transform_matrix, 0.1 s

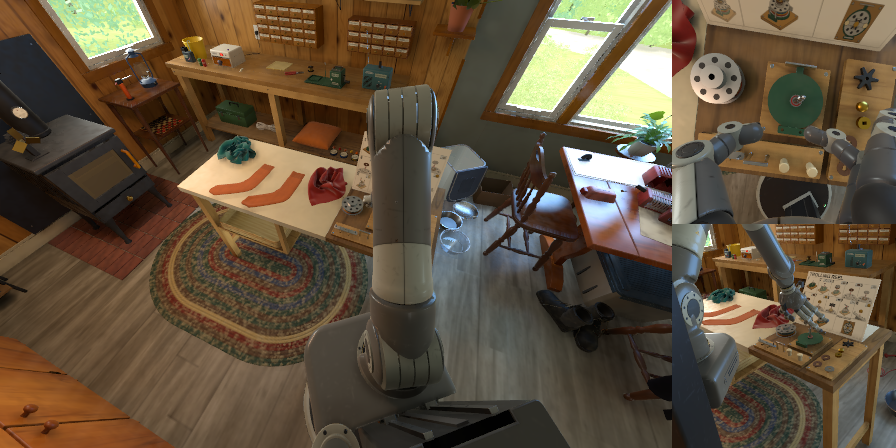R 615 -237 125, 31 -19 -93, -53 -85 0, 51, tips 0 -39 160, 30 122 160, 0 36 163, -30 122 159. Base. Camera 12 138 894, 59 -16 -79, -26 -97 0
matrix: 0.792 -0.529 0.305 0.615 -0.494 -0.849 -0.189 -0.237 0.359 -0.001 -0.933 0.125; gripper: 0.051; thumb: 0.000 -0.039 0.160; index: 0.030 0.122 0.160; middle: 0.000 0.036 0.163; ring: -0.030 0.122 0.159
base: 0.000 0.000 0.000

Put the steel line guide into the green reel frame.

matrix: 0.768 -0.559 0.313 0.594 -0.517 -0.829 -0.212 -0.198 0.378 0.002 -0.926 0.110; thumb: 0.000 -0.038 0.160; index: 0.030 0.125 0.156; ring: -0.030 0.126 0.156
